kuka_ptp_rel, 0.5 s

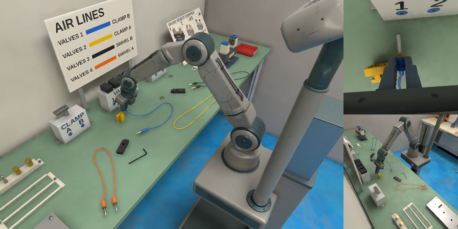R joints -4 34 8 96 -16 31 22, 669 93 53, 36 0 -93, 0 -100 0, 13. Torso joints 455. Base. Camera -60 691 810, 43 -61 -66, -82 -58 0

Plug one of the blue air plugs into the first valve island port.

GRIP(0.1)
